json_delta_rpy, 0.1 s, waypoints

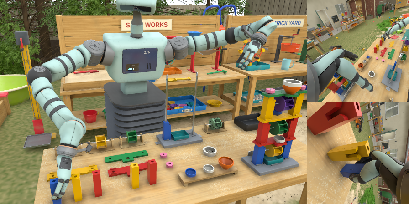R 604 -443 43, -3 -45 -89, 100 -6 0, 29, tips 13 19 104, 18 60 105, 4 61 105. L 476 333 381, -27 -42 -87, -84 54 0, 81, tips 13 10 103, 18 -89 104, 3 -90 105. Base. Camera 1275 -373 594, -87 34 -37, 36 93 1

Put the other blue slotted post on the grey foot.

{"right": {"position": {"x": 0.1, "y": -0.2, "z": 8.4}, "rotation": {"roll": -0.5, "pitch": -0.3, "yaw": 0.0}, "grip": 0.17, "thumb": {"thumb_x": 2.0, "thumb_y": 26.0, "thumb_z": -8.7}, "index": {"index_x": 0.0, "index_y": -17.0, "index_z": -5.0}, "middle": {"middle_x": 0.0, "middle_y": -11.0, "middle_z": -3.0}}, "left": {"position": {"x": 0.0, "y": -0.2, "z": 0.1}, "rotation": {"roll": 0.1, "pitch": -0.1, "yaw": 0.1}}, "base": {"forward": -0.4, "left": -0.1, "turn_left": 0.0}}
